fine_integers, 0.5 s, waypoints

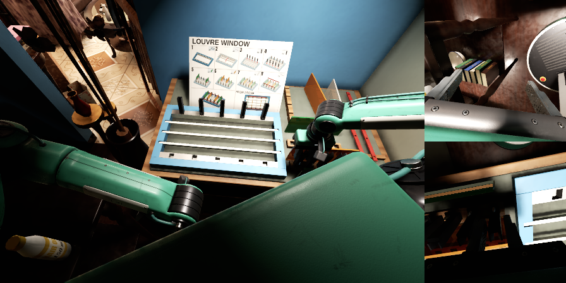R 323 -470 91, -1 0 -100, 49 87 0, 29. L 298 65 90, 16 46 -87, -66 -61 -44, 110. Base. Head -24 56. Camera 120 -32 713, 52 -22 -83, -40 -92 0
32321,-47012,9135,-7847,-30304,-22,2933,29791,6497,9037,-24438,9878,278,11000,0,0,0,-4112,9687

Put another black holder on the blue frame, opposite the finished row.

32390,-47049,9896,-7849,-30304,-25,33,29802,6492,9035,-24437,9878,280,11000,-1,-1,-2,-4118,9675
